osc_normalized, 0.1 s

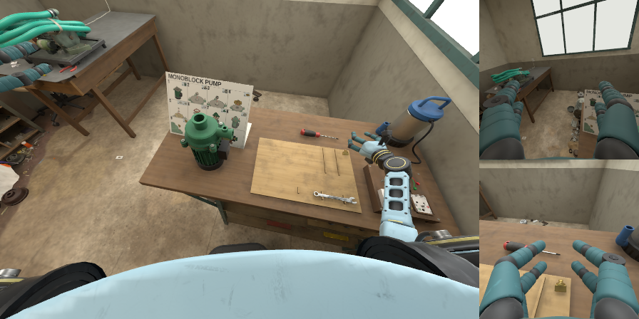R 538 -566 129, 92 -10 -37, -11 -99 0, 39, tips 19 -27 131, 19 27 131, -19 27 131, -19 -28 131. L 477 425 528, 100 4 -7, 3 -99 -14, 112, tips 19 66 131, 19 -66 131, -19 -66 131, -19 66 131. Base. Camera 121 -6 674, 53 -4 -84, -8 -100 0

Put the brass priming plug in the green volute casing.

[0.001, 0.000, -0.002, 0.000, 0.000, 0.000, 0.31, 0.000, 0.000, 0.000, 0.000, 0.000, 0.000, 0.000, 0.000, 0.000, 0.000, 0.000, 0.000, 0.000, 0.000, 0.000, 0.000, 0.000, 0.000, -1.00, 0.000, 0.000, 0.000, 0.000, 0.000, 0.000, 0.000, 0.000, 0.000, 0.000, 0.000, 0.000, 0.000, 0.000, 0.000]
